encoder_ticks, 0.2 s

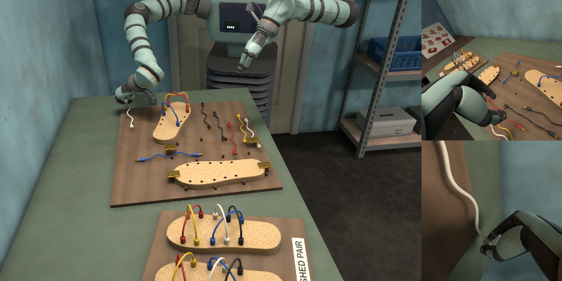R joints 96 49 -101 65 128 -138 144, 554 -365 34, -59 -22 -77, 34 -94 0, 1, tips 13 31 104, 13 50 105, 6 37 55. L joints 99 51 -62 82 108 -77 77, 633 53 228, -16 -40 -90, -98 15 11, 15, tips 12 -20 105, 13 -58 105, 5 -37 63. Torso joints 172. Base. Camera 1622 146 632, -82 -15 -56, -18 98 0
3136,2606,902,2792,3500,480,3681,1,13,31,104,13,50,105,6,37,55,3174,2625,1341,2979,3272,1176,2921,15,12,-20,105,13,-58,105,5,-37,63,172,0,0,2048

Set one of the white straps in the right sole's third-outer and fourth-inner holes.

3164,2616,890,2807,3527,462,3689,0,13,36,102,14,45,103,6,37,56,3174,2625,1341,2979,3272,1176,2921,15,13,-20,105,13,-59,105,5,-37,62,172,0,0,2048
